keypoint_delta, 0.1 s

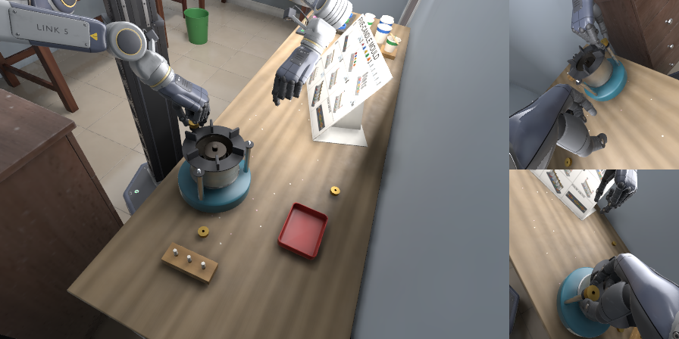R -107 479 535, -1 100 0, 100 1 9, 10, tips 16 29 124, 16 65 125, 7 45 63, -10 42 56, -21 41 51. L 125 457 636, 0 100 0, 66 0 75, 21, tips 15 -22 124, 15 -72 125, 6 -44 74, -10 -40 66, -21 -39 59. Base. Camera 649, 8 77 63, 100 -10 0

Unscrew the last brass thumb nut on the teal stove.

R500501499512499496489499504t502519494i503479493m500501499r500500499l500501500 L500500500497500497503500504t500500500i500500500m500500500r500500500l501500500 B500500500
